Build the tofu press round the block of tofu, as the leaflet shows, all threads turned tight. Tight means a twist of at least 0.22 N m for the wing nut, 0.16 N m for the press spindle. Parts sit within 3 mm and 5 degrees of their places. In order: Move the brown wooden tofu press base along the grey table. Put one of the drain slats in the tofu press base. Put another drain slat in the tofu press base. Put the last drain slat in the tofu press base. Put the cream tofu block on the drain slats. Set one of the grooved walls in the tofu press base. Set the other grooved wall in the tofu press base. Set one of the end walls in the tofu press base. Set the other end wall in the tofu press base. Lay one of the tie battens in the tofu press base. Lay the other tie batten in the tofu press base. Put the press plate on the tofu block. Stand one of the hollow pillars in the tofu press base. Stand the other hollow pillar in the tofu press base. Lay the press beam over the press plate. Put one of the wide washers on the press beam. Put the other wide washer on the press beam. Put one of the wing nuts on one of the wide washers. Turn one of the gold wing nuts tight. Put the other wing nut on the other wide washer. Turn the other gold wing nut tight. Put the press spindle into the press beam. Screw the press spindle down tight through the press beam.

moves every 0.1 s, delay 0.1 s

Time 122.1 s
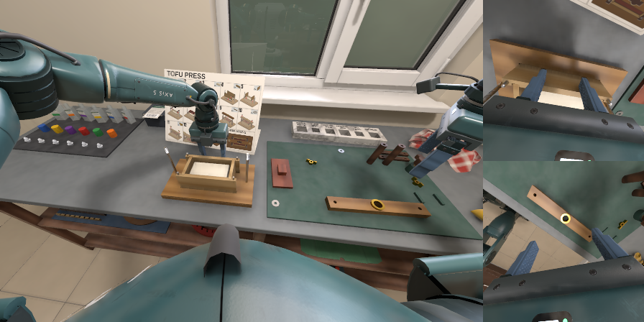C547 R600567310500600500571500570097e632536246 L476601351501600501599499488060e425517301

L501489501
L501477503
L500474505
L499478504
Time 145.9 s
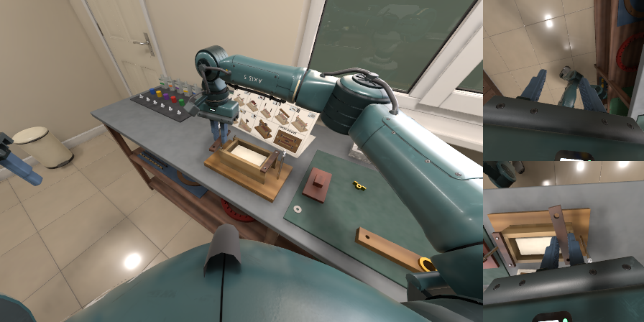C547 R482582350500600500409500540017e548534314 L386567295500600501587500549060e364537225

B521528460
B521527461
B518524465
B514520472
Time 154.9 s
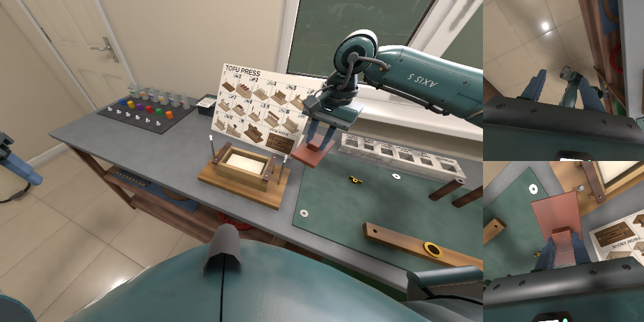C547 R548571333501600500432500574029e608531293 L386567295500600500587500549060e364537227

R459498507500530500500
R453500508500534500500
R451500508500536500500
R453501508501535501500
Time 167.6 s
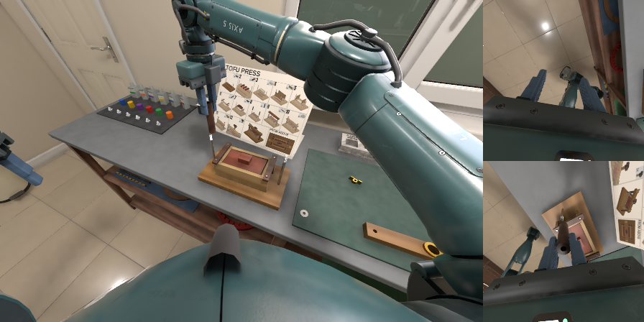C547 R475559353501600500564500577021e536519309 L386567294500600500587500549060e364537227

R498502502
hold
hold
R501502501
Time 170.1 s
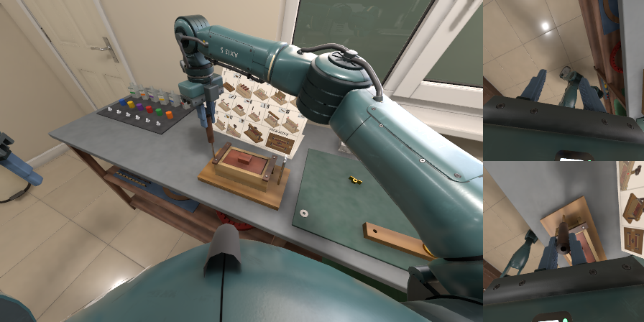C547 R473571354500600500563500578021e534525310 L386567294500600500587500549060e364537227

R500524501
R500526501
R500528501
R501528501
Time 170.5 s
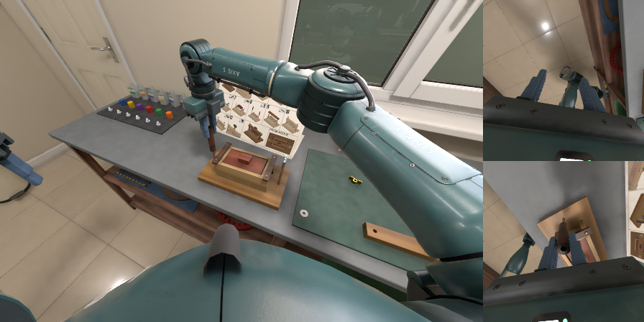C547 R473582354500600500563500578021e535530311 L386567295500600500587500549060e364537227

R501528501
R501526501
R501521501
R501514501
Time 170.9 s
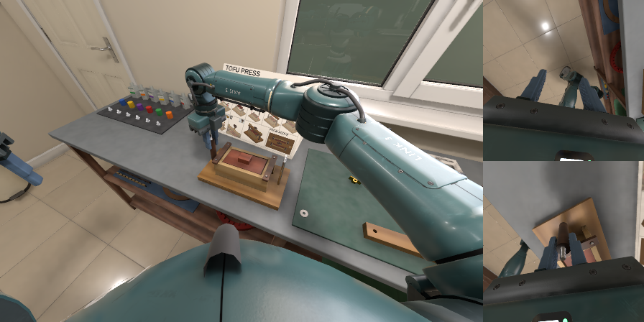C547 R474593354500600500562500578021e536536312 L386567294500600500587500549060e364537227

R500510501
R500507501
hold
R501502500
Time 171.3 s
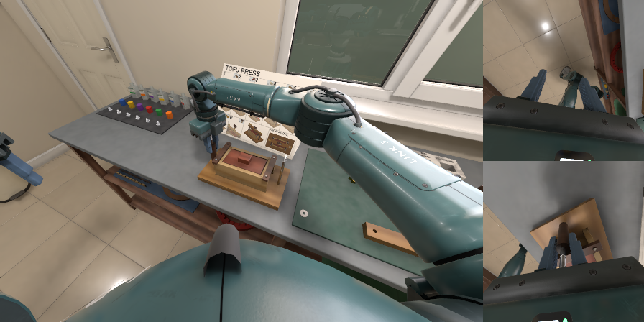C547 R473597354500600500563500578021e536539312 L386567295500600500587500549060e364537227

hold
R501502501500500499500
hold
hold
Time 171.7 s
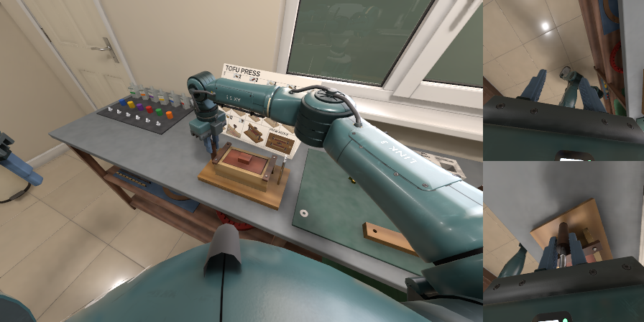C547 R473597354500600500563500578021e536539312 L386567295500600500587500549060e364537227

R501501500500500499513
hold
R500500500500500500500
hold
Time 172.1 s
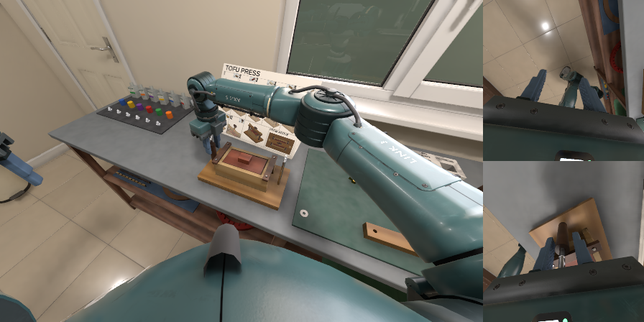C547 R474597354501600500563500578034e536539312 L386567294500600500587500549060e364537227

hold
hold
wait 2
R500489500
R500477500
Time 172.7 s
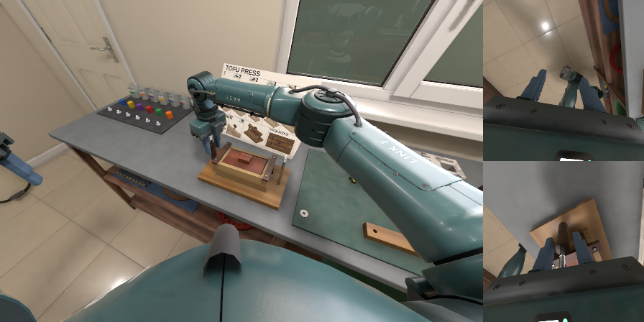C547 R474597354500600500563500578034e536539312 L386567294500600500587500549060e364537227

R502464500
R505457499500501500500
R511463497500503500500
R519475495499505500500
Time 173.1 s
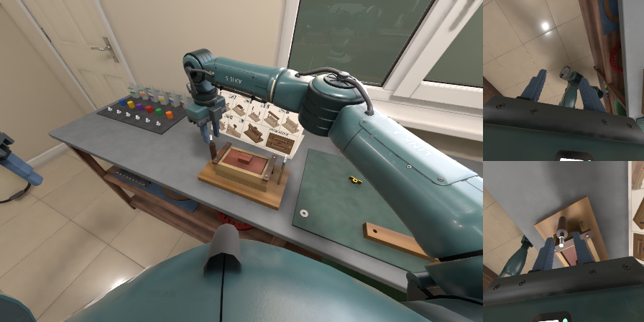C547 R475580354500600501564499577034e539529312 L386567294500600500587500549060e364537227

R533489493499507500500
R546498491500510500500
R555503488500513500500
R559505487499514500500
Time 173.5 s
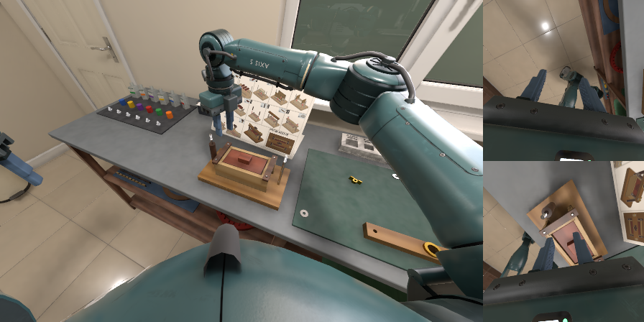C547 R492576350500600501573499568034e561528313 L386567294500600500587500549060e364537227

R562505487499514500500
R562505487500514500500
R563505486500515500500
R562505486499514499500
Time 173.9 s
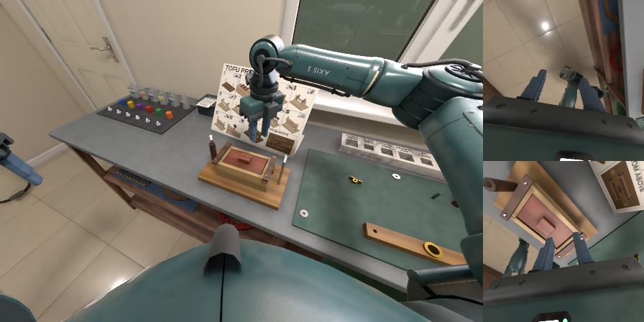C547 R516578345500600501585500553034e582530309 L386567294500600500587500549060e364537227

R562505486499514499500
R562505487499514500500e547501467
R562505487499514500500
R562505487500514500500
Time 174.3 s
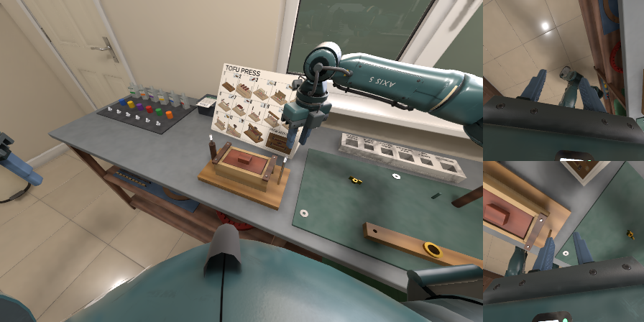C547 R543579339500600500594500533034e605531296 L386567294500600500587500549060e364537227

R562505487500514500500
R562504486499514499500
R562504486499514499500
R561505487500515500500
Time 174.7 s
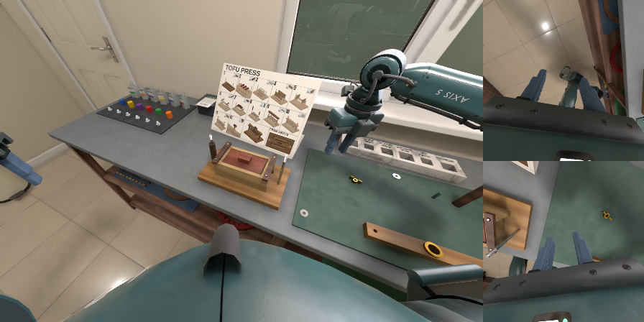C547 R571581333500600500599500512034e621534277 L386567294500600500587500549060e363537227

R561505487500514500500
R561504487500514499500
R562504487500514499500
R562504487500514500500
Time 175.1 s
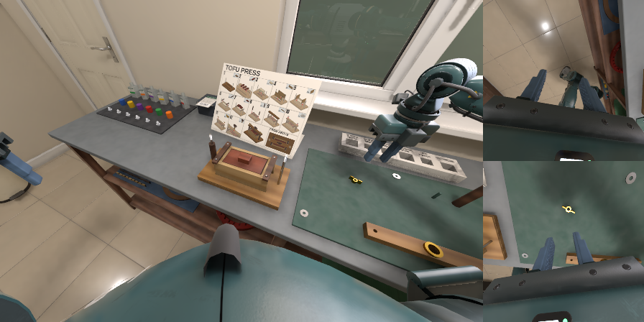C547 R598583327500600500599500490034e630536259 L386567294500600500587500549060e364537227

R561504487500514500500
R561504487500514500500
R562505487500514500500
R563505487500514499500
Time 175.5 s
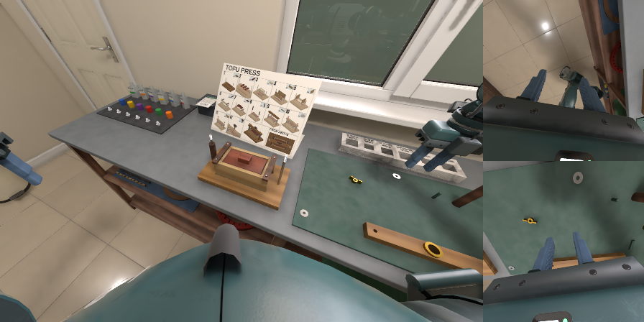C547 R625585321499600500595501468034e632537246 L386567294500600500587500549060e364537227

R561504487500514499500
R560504487500514499500
R557504488500513500500
R550504490500512500500
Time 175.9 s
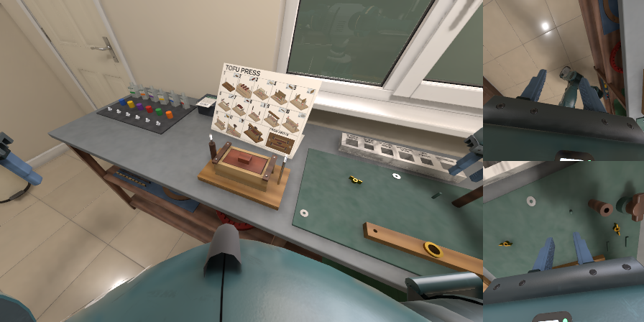C547 R656587314500600500584500446034e633537243 L386567294500600500587500549060e364537227

R537503493500509499500
R523502496500505499500
R511501499500502499500
hold
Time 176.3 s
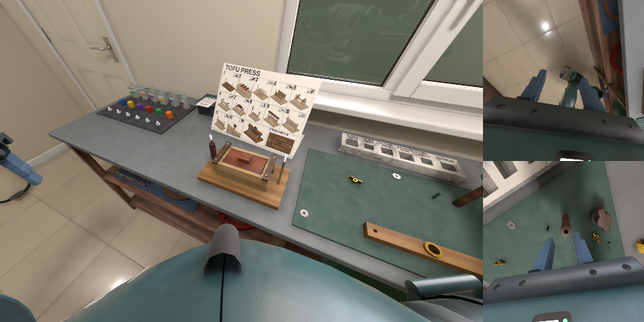C547 R670588311499600500578501437034e632537246 L386567294500600500587500549060e364537227

hold
hold
R500508500
R500517500
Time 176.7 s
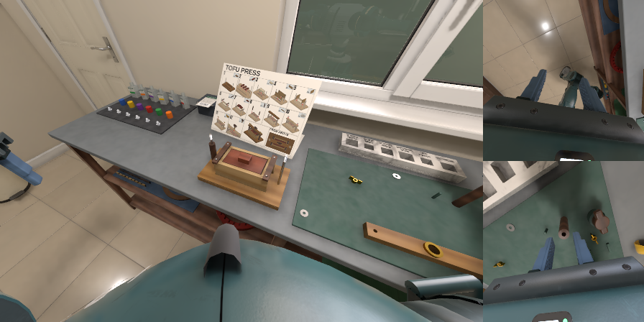C547 R671589311500600500578500437034e632537246 L386567294500600500587500549060e364537227

R500522500
R500522500
R500518500
R500513500
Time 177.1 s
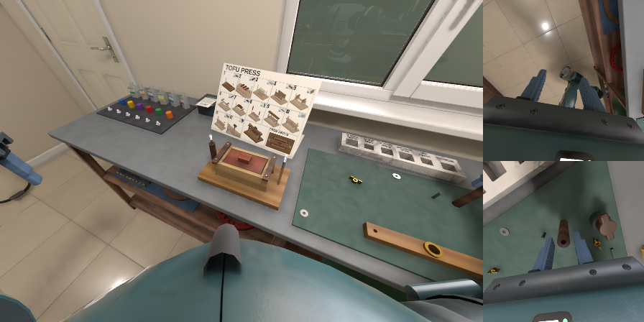C547 R671598311500600500578500437034e632538246 L386567294500600500587500549060e364537227

R500507500
hold
hold
R500499500500501500466
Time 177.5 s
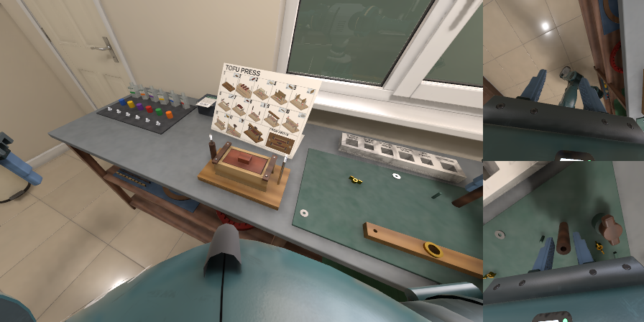C547 R671601311500600500578500437034e632538246 L386567294500600500587500549060e364537227

hold
R500500500500500500500
hold
hold
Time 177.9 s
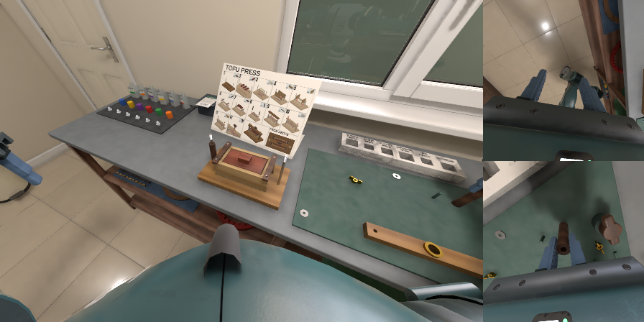C547 R671601311500600500577500436020e632538246 L386567294500600500587500549060e364537227

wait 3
R500490500
R499480500
R499474500
R499472500
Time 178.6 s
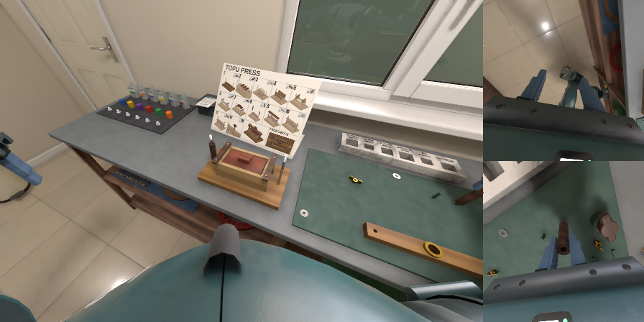C547 R671596311500600500577500436020e632538246 L386567294500600500587500549060e363537227

R496472500500498500500
R490474501500496500500
R475478503500492500500
R460482505499487500500
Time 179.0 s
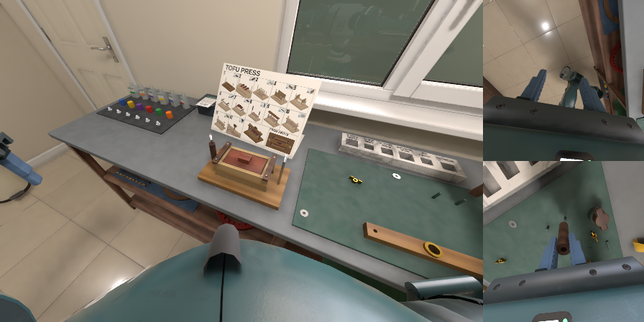C547 R669584311500600500579500439020e633537245 L386567294500600500587500549060e364537227

R448483507499483500500
R440482508500481500500
R437483507500481501500
R436483507499480501500
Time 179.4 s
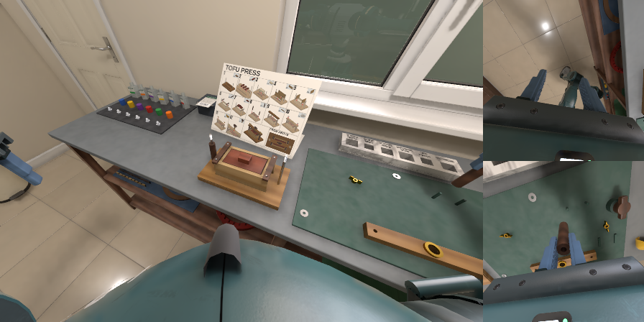C547 R644575314501600500593499463020e633536241 L386567294500600500587500549060e364537227

R437484508499479501500
R435484509499479501500
R436485509500480500500
R436487508500480500500
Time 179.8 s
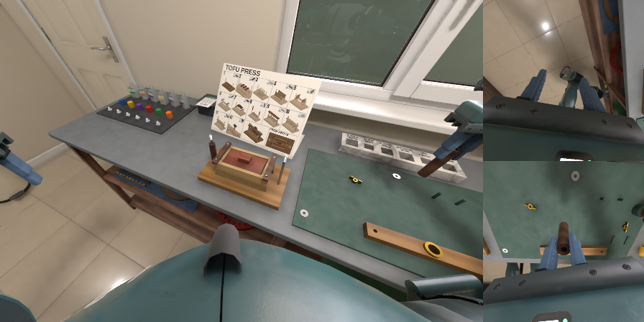C547 R619569317501600499599499489020e632536247 L386567294500600500587500549060e364537227

R436488508499479501500e492494534 Le501500500
R434488509499479501500
R435489509500480500500
R435491508499479500500
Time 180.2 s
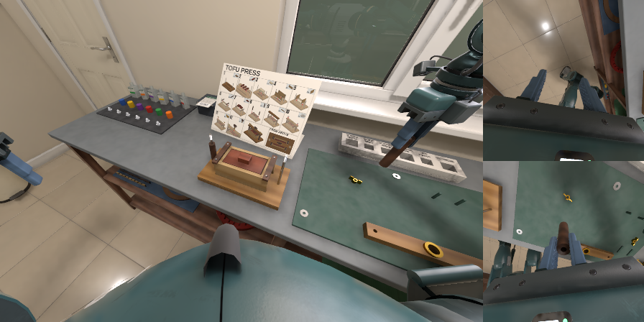C547 R591563321502600499598498520020e629534262 L386567294500600500587500549060e364537227

R435492508499479501500e475486544
R435493508500479501500e472479540
R435493508500479501500e468476538
R436494508499480501500e463473536
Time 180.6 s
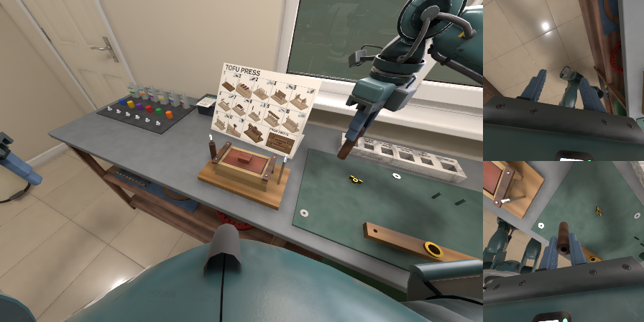C547 R562559324502600499586498551020e618528281 L386566294500600500587500549060e364537227

R441496508500482500500
R448498507500483500500
R463504505500488501500
R477508503500493501500
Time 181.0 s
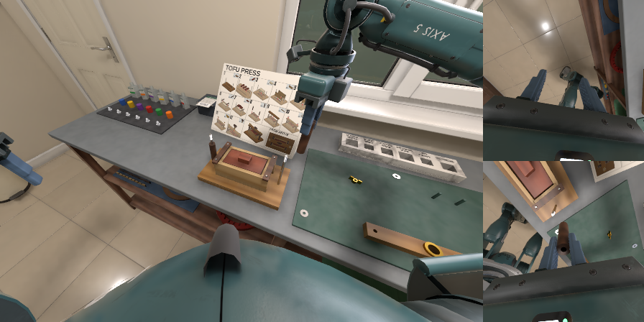C547 R536557328503600499568499573020e601520297 L386567294500600500587500549060e364537227

R490506501500497501500
hold
hold
hold
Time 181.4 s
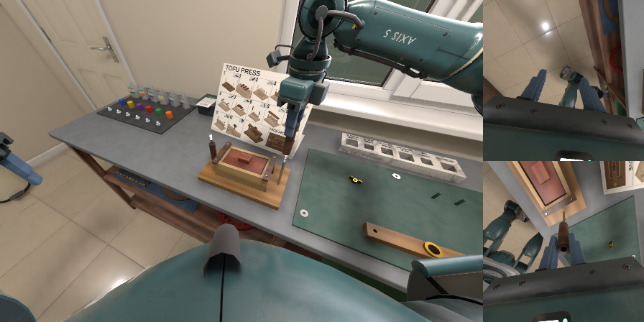C547 R530560328502600499563500578020e597521300 L386567294500600500587500549060e364537227

hold
hold
R501502501
R502504501
R502505501
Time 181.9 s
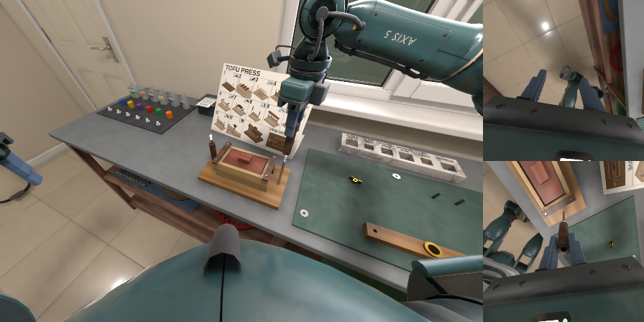C547 R530560329502600499563500577020e597521300 L386567294500600500587500549060e364537227

R501505500
R501505500499500501500
R501506500
R500505500500500500500
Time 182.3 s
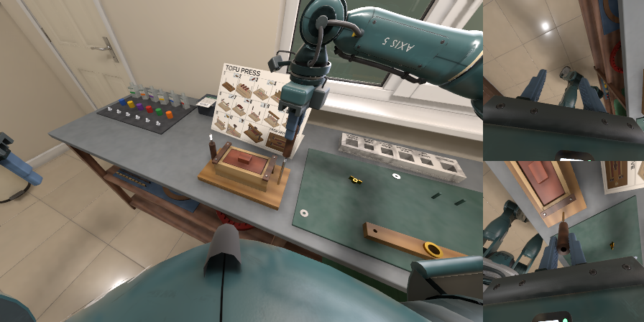C547 R531562329501600498563501577020e598522300 L386567294500600500587500549060e364537227

R499505500
R500506500
R500505500
R500505500
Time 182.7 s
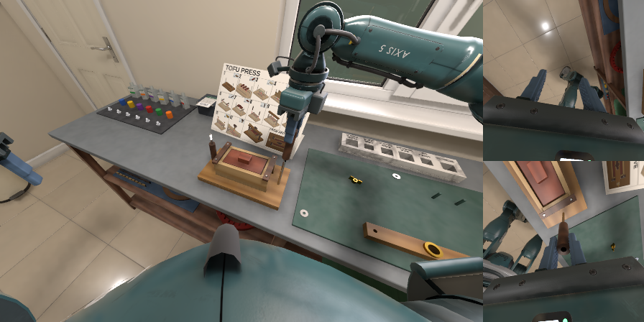C547 R531565329501600498563501578020e598523300 L386567294500600500587500549060e364537227

R500505500
R500505500
R500505500
R500505500
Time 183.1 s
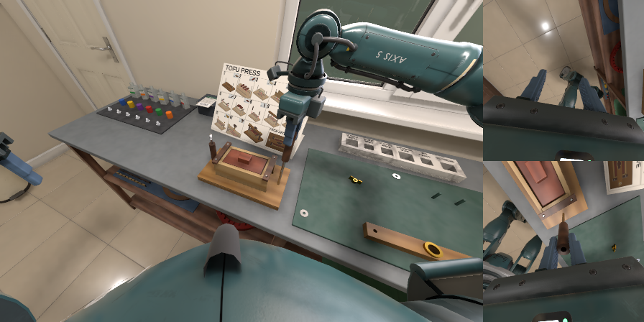C547 R531567329501600498563500578020e598524300 L386567294500600500587500549060e364537227

R500505501
R500505500
R500500500
hold
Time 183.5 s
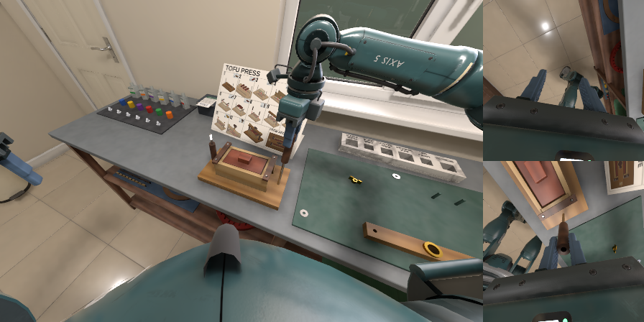C547 R531568329501600499563500578020e599525300 L386567295500600500587500549060e364537227

hold
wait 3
R501500501
R501501502
R500501502
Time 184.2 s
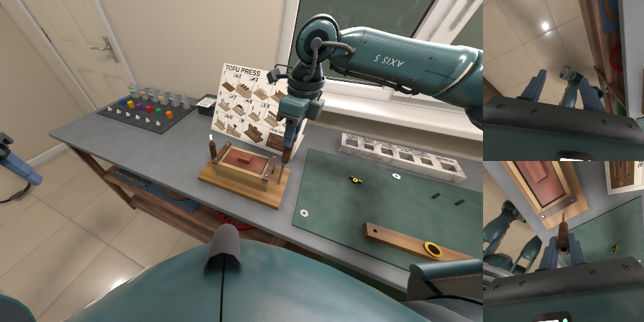C547 R531568329501600498563501578020e599525300 L386567294500600500587500549060e364537227

R499501501
R499501500
R499500499
R501500498
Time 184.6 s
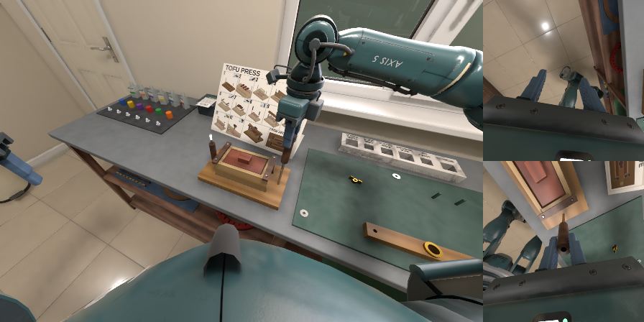C547 R530569329501600498563500578020e598525300 L386567294500600500587500549060e364537227

R502500499
R502501501
R502501502
R501502501
